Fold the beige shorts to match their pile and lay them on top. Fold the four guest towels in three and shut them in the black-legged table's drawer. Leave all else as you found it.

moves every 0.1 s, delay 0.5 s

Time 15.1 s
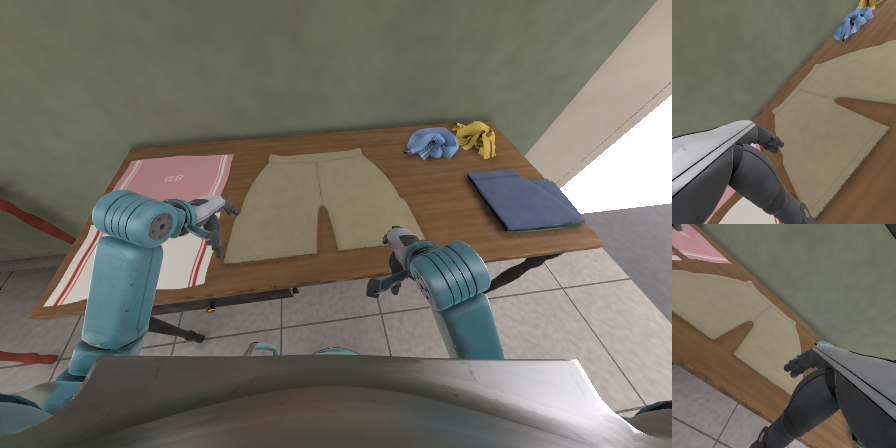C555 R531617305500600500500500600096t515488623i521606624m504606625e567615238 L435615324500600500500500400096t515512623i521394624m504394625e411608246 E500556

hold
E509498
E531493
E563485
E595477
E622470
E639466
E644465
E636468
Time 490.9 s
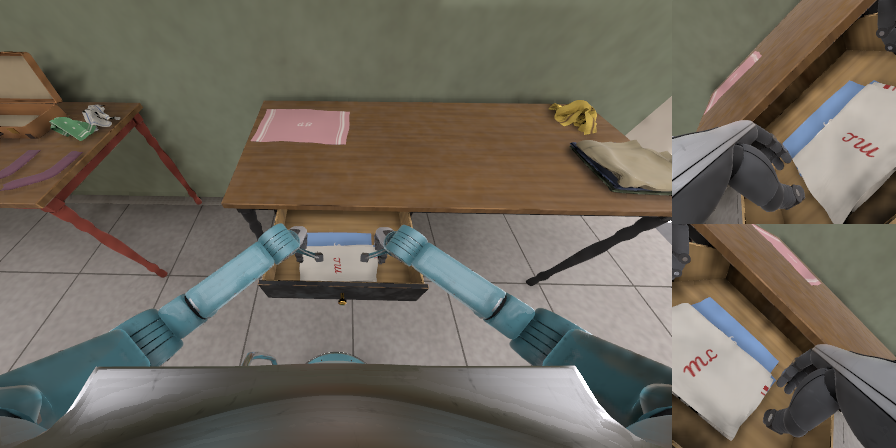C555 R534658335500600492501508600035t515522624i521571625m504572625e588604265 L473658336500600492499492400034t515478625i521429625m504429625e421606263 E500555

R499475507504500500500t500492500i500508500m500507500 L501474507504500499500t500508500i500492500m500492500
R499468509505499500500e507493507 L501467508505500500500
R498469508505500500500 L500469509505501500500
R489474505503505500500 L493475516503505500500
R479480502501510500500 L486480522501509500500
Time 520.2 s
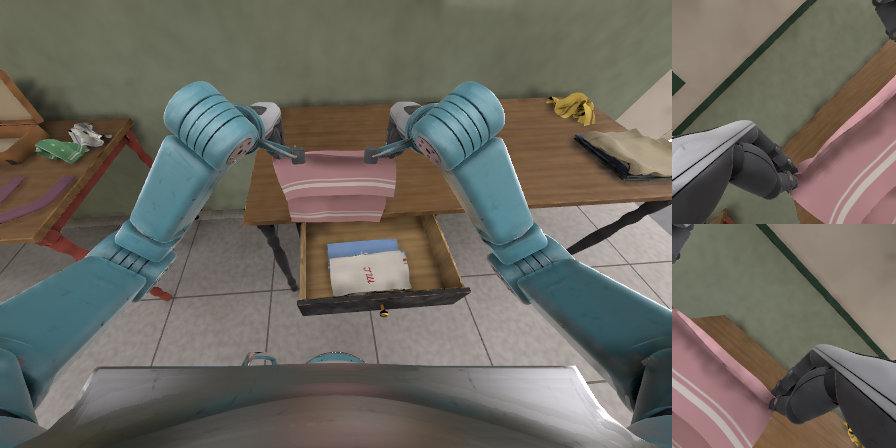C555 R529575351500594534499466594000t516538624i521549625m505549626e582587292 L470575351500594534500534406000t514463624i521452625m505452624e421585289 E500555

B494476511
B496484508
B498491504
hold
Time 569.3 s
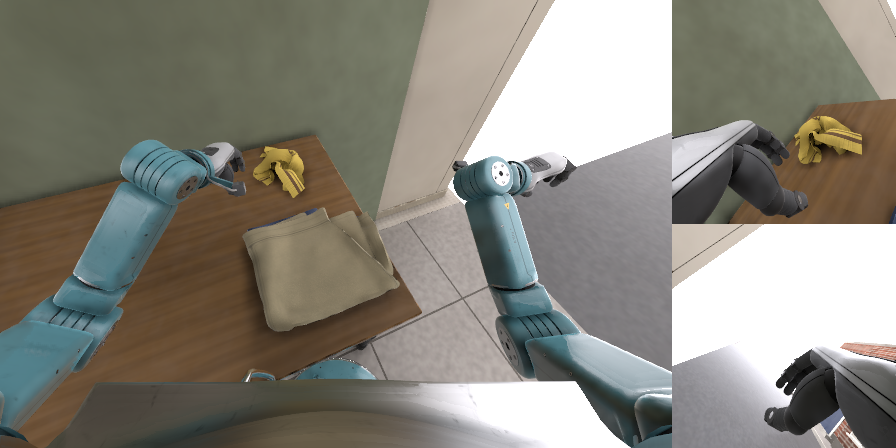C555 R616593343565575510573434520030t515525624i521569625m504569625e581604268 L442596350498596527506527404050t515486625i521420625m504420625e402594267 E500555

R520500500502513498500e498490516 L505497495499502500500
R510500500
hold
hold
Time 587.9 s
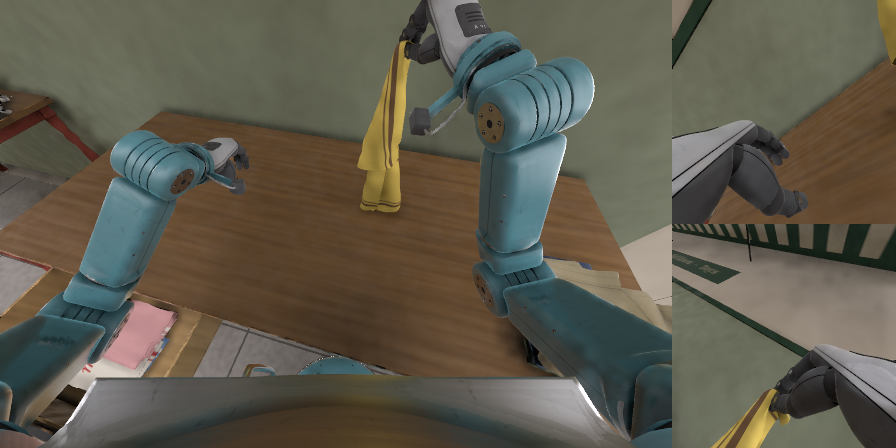C555 R528533361476550583487413548000t517538626i521551626m502549624e573591287 L446591348499596527501527404050t515486625i521420625m505420625e406594270 E500555

R500481500e499479495 L500481500e505480497
R500481500e498479496 L500481500e505480497
R500481501e498479496 L500481501499500500500e506481498
R500484501e498481494 L500484501e506482496
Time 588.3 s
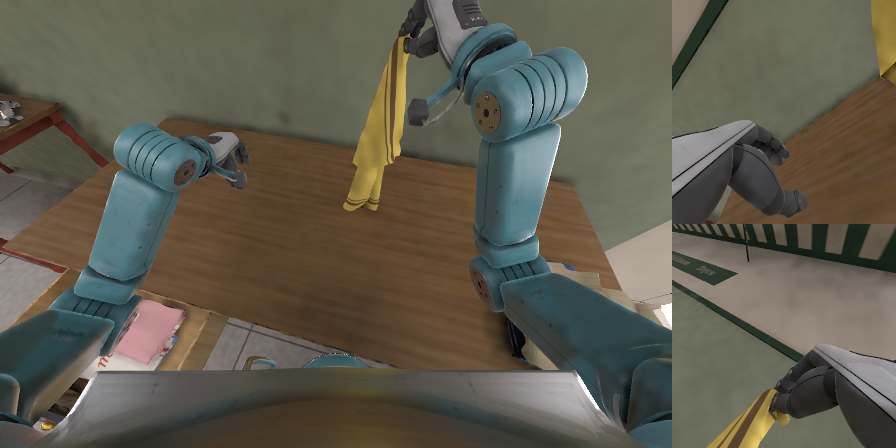C555 R528532364476550583487413548000t517538626i521551626m502549624e571591289 L446591352499596527501527404050t515486625i521420625m505420625e408594272 E500555

R500490501e498486492 L500490500e505486493
R500497501e498494495 L500497500e504495495
Re499499499
hold
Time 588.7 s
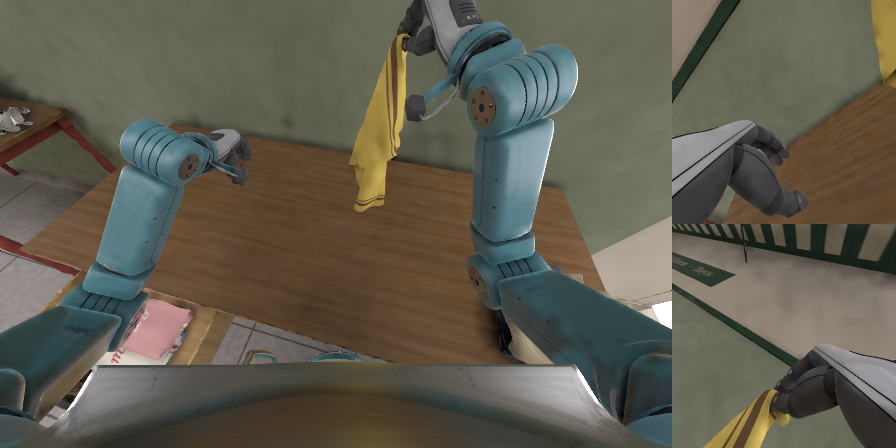C555 R528533367476550583487413548000t517538626i521551626m502549624e571591290 L446591354499596527501527404050t515486625i521420625m505420625e410595274 E500555

hold
hold
hold
hold
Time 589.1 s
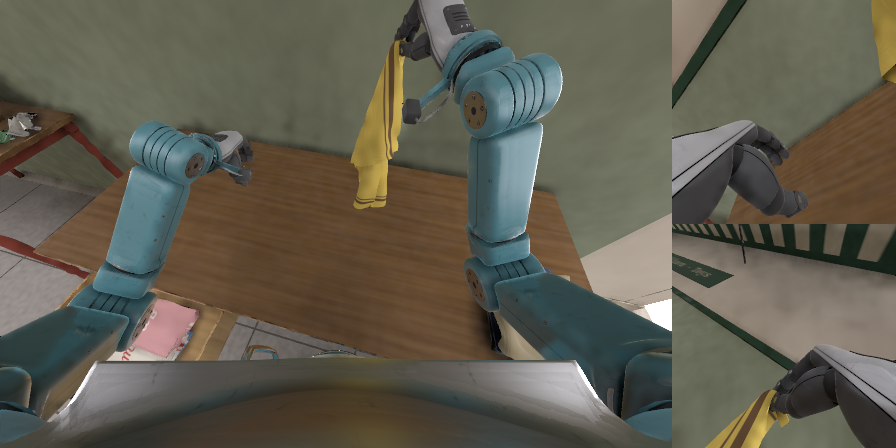C555 R528536369476550583487413548000t517538626i521551626m502549624e570593289 L446594356499597526501526403050t515486625i521420625m505420625e411598274 E500555

hold
hold
hold
hold
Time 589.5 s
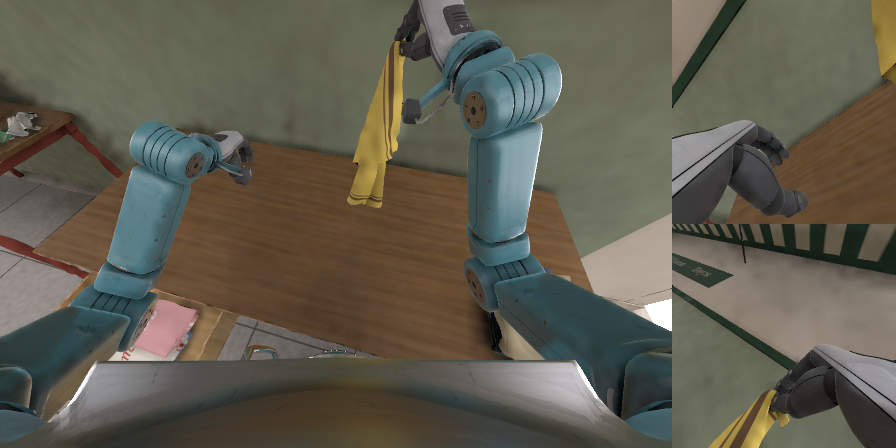C555 R528535369476550583487413548000t517538626i521551626m502549624e570593289 L446593356499597526501526403050t515486625i521420625m505420625e411597274 E500555

hold
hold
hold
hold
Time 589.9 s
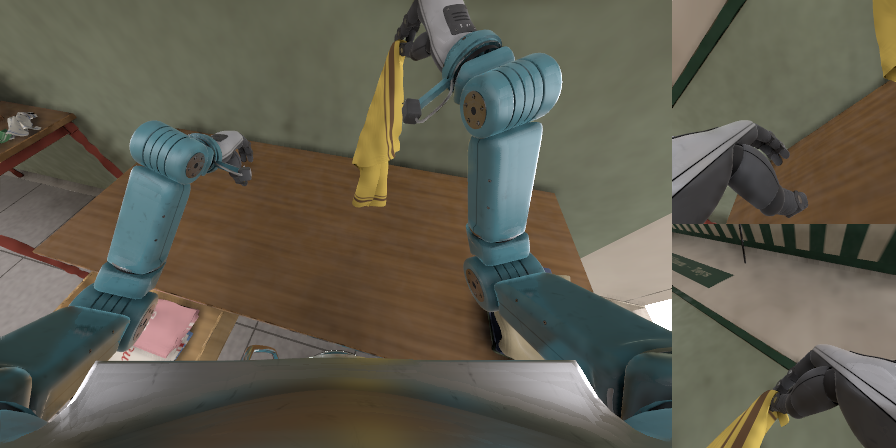C555 R528535369476550583487413548000t517538626i521551626m502549624e570593289 L446593356499597526501526403050t515486625i521420625m505420625e411597274 E500555

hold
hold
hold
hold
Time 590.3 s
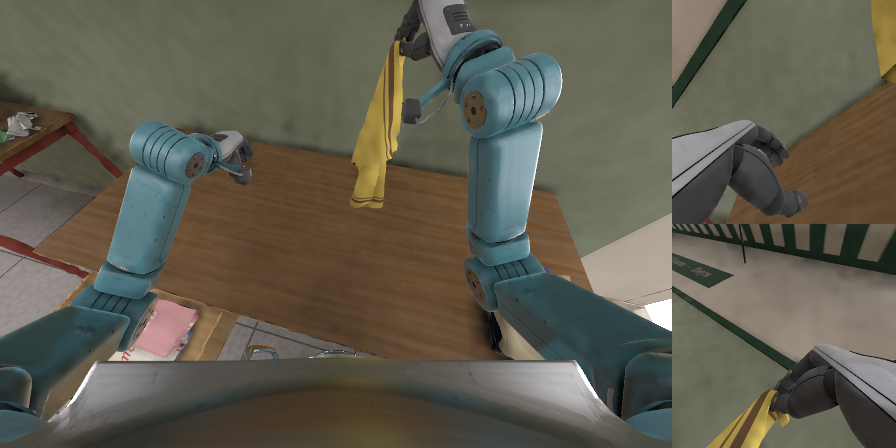C555 R528535369476550583487413548000t517538626i521551626m502549624e570593289 L446593356499597526501526403050t515486625i521420625m505420625e411597274 E500555

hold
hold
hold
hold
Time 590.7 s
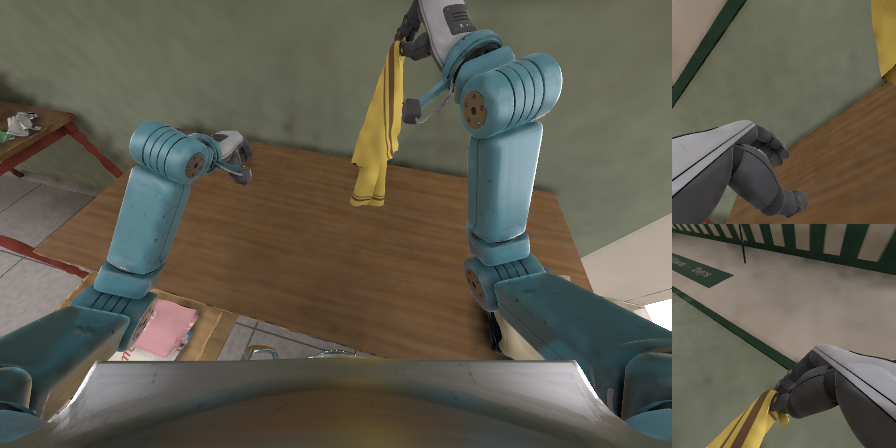C555 R528535369476550583487413548000t517538626i521552626m502549624e570593289 L446593356499597526501526403050t515486625i521420625m505420625e411597274 E500555

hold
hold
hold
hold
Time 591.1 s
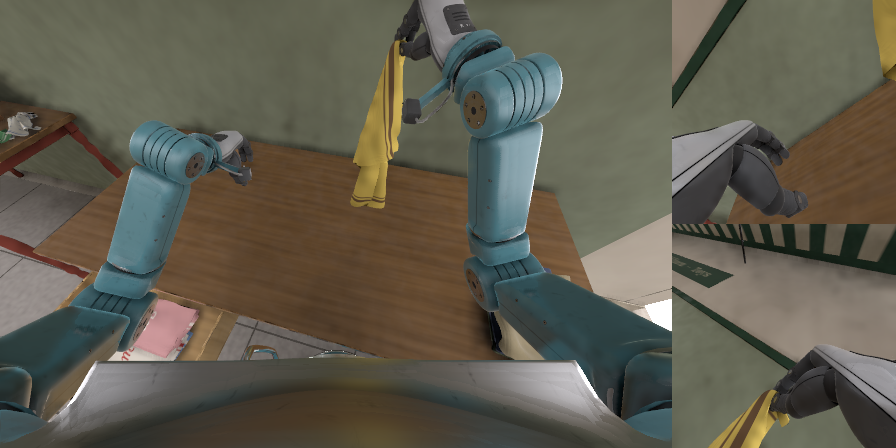C555 R528535369476550583487413548000t517538626i521552626m502549624e570593289 L446593356499597526501526403050t515486625i521420625m505420625e411597274 E500555

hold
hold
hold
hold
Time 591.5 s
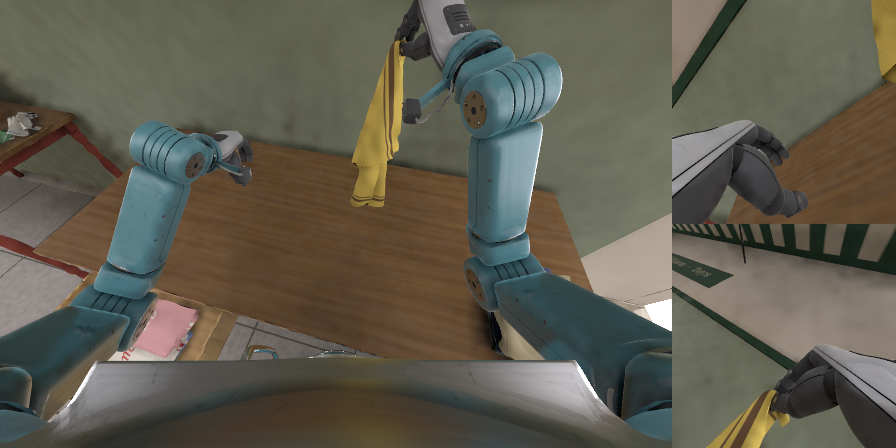C555 R528535369476550583487413548000t517538626i521552626m502549624e570593289 L446593356499597526501526403050t515486625i521420625m505420625e411597274 E500555

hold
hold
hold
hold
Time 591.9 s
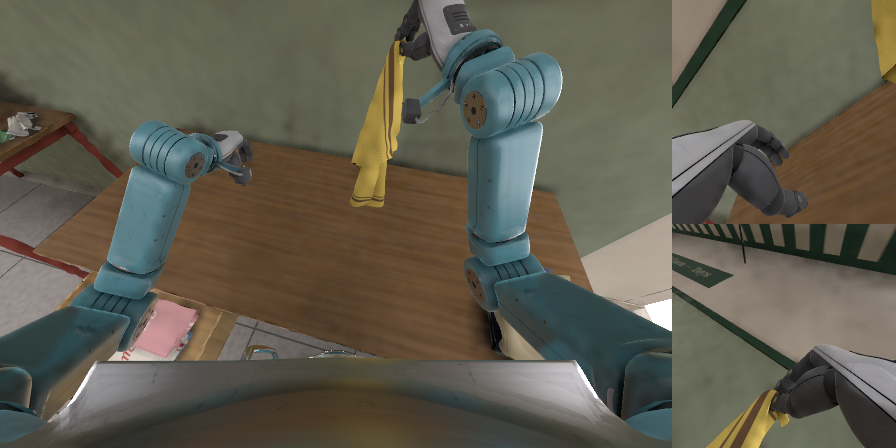C555 R528535369476550583487413548000t517538626i521552626m502549624e570593289 L446593356499597526501526403050t515486625i521420625m505420625e411597274 E500555

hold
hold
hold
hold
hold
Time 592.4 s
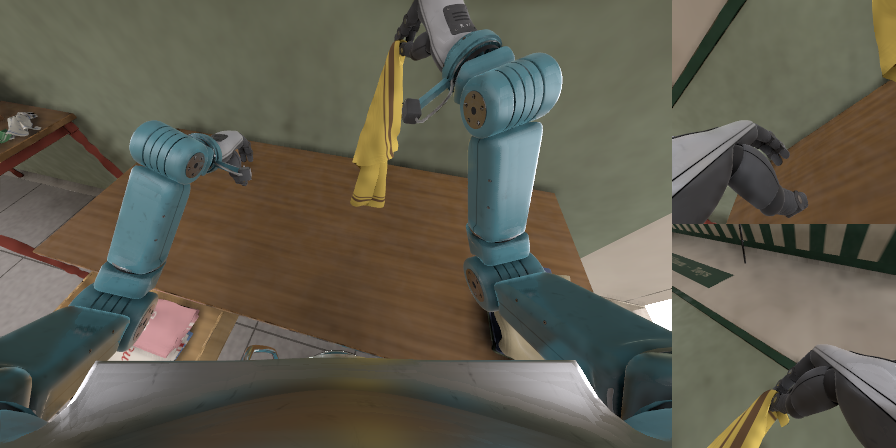C555 R528535369476550583487413548000t517538626i521552626m502549624e570593289 L446593356499597526501526403050t515486625i521420625m505420625e411597274 E500555

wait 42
R498500496498493499500e517493503 L498500497500501495500t500502499i500499500m500499500
R495500491496487498500e533486504 L495501495499501491500t500507499i500493500m500493500
R494500489496484497500e535484504 L493501494498501489500t500507500
R494500489496484497500 L494501494498501488500
R493500490495483498500 L494502494499502488500
R493499490496483498500 L494502494499502488500
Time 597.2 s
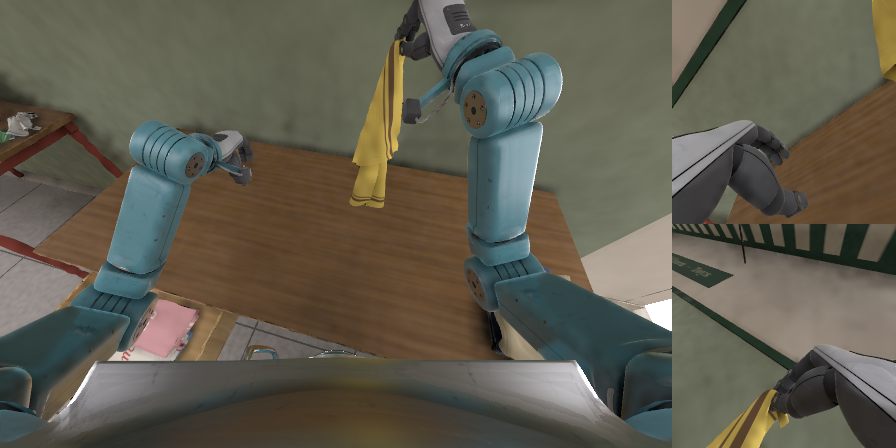C555 R528535368473551582485414548000t517538626i521552626m502549624e573592289 L446593356502597526501526403051t515486625i521420625m505420625e411598273 E500555

R493500490496483497500 L494502493498502488500
R493500490496483497500 L493502494498501488500
R493500490496483497500 L493502494499501488500
R493500490497483497500 L494503494499501488500
